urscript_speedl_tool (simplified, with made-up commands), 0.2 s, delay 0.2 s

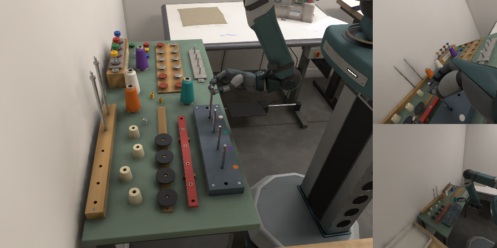R 87 540 763, -82 22 -53, -54 0 84, 3, tips 15 37 124, 21 56 124, 5 54 121. Base. Camera 1513, 0 67 74, 100 0 0

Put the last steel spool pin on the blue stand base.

speedl(in_tool([-0.009, 0.000, 0.003, 0.00, 0.00, 0.00]), a=5)
rq_move(255)
set_thumb([0.000, 0.000, 0.000])
set_index([0.000, 0.000, 0.000])
set_middle([0.000, 0.000, 0.000])
set_base([0.000, 0.000, 0.00])
